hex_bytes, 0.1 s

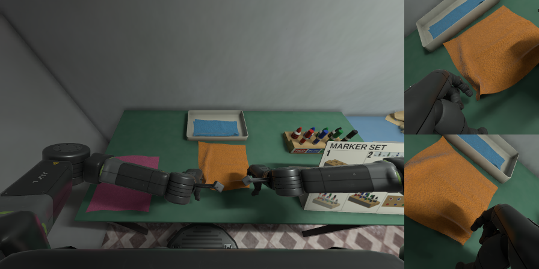R 197 621 228, -7 98 -18, -5 18 98, 38, tips 15 10 124, 15 83 125, 6 43 74, -10 40 66, -21 39 59. L -12 621 211, 12 97 -19, -8 -18 -98, 39, tips 15 -10 124, 15 -84 126, 6 -44 74, -10 -40 66, -21 -39 59. Base. Head 0 52. Camera 678, 0 79 62, 100 0 0

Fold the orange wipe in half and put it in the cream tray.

8028477EA7E18007FB99D8008008008008008008008008008008008008008008008007A17E38337FE80799D800800800800800800800800800800800800800800800800800800800800
